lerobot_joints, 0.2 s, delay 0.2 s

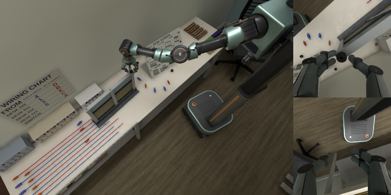R joints -49 9 120 9 -74 -85, 131 -256 84, -5 4 -100, 2 100 4, 45, tips 0 -31 145, 12 30 146, -12 30 146. L joints 31 60 38 49 -90 -156, 387 746 293, -1 -2 -100, 38 92 -3, 31, tips 0 25 146, 12 -23 147, -12 -23 146. Torso joints 878. Base. Camera -274 971 1271, 39 -21 -90, -47 -88 0
{"right_j1.pos": -48.6, "right_j2.pos": 8.9, "right_j3.pos": 120.4, "right_j4.pos": 9.0, "right_j5.pos": -74.3, "right_j6.pos": -85.0, "right_grip.pos": 35, "right_thumb_x.pos": 0.0, "right_thumb_y.pos": -31.4, "right_thumb_z.pos": 145.3, "right_index_x.pos": 11.5, "right_index_y.pos": 30.3, "right_index_z.pos": 146.3, "right_middle_x.pos": -11.5, "right_middle_y.pos": 30.3, "right_middle_z.pos": 146.3, "left_j1.pos": 30.6, "left_j2.pos": 60.4, "left_j3.pos": 37.6, "left_j4.pos": 48.9, "left_j5.pos": -89.8, "left_j6.pos": -155.9, "left_grip.pos": 24, "left_thumb_x.pos": 0.0, "left_thumb_y.pos": 24.6, "left_thumb_z.pos": 145.6, "left_index_x.pos": 11.5, "left_index_y.pos": -23.2, "left_index_z.pos": 146.6, "left_middle_x.pos": -11.5, "left_middle_y.pos": -23.4, "left_middle_z.pos": 146.5, "t1.pos": 878.3, "forward.pos": 0.0, "left.pos": 0.0, "turn_left.pos": 0.0}

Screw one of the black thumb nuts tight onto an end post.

{"right_j1.pos": -48.6, "right_j2.pos": 9.0, "right_j3.pos": 120.4, "right_j4.pos": 9.0, "right_j5.pos": -74.3, "right_j6.pos": -85.0, "right_grip.pos": 36, "right_thumb_x.pos": 0.0, "right_thumb_y.pos": -31.7, "right_thumb_z.pos": 145.3, "right_index_x.pos": 11.5, "right_index_y.pos": 30.6, "right_index_z.pos": 146.3, "right_middle_x.pos": -11.5, "right_middle_y.pos": 30.6, "right_middle_z.pos": 146.3, "left_j1.pos": 27.1, "left_j2.pos": 61.8, "left_j3.pos": 40.2, "left_j4.pos": 53.0, "left_j5.pos": -88.8, "left_j6.pos": -102.0, "left_grip.pos": 25, "left_thumb_x.pos": 0.0, "left_thumb_y.pos": 24.7, "left_thumb_z.pos": 145.5, "left_index_x.pos": 11.5, "left_index_y.pos": -24.1, "left_index_z.pos": 146.6, "left_middle_x.pos": -11.5, "left_middle_y.pos": -23.2, "left_middle_z.pos": 146.4, "t1.pos": 878.3, "forward.pos": 0.0, "left.pos": 0.1, "turn_left.pos": 0.0}
